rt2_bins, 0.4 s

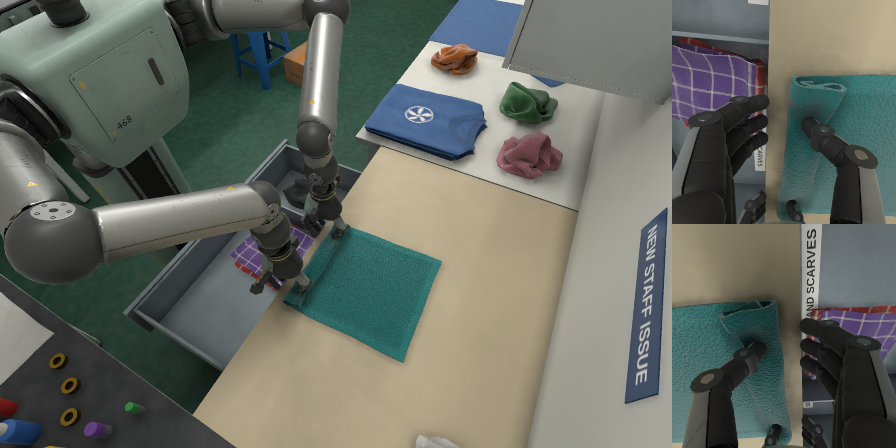R 509 -81 804, 0 3 -100, -100 0 0, 35, tips 0 -28 145, 23 25 146, 0 25 147, -23 24 147. L 509 92 805, -1 -2 -100, 100 1 -1, 34, tips 0 27 145, 23 -24 146, 0 -25 147, -23 -24 147. Base. Camera 832 -357 1592, -32 49 -81, 87 49 -4

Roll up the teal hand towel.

0 119 128 128 128 128 128 190 128 129 128 128 128 128 128 128 128 128 128 128 119 128 128 128 128 128 189 128 128 128 128 128 128 128 128 128 128 128 128 128 128 128
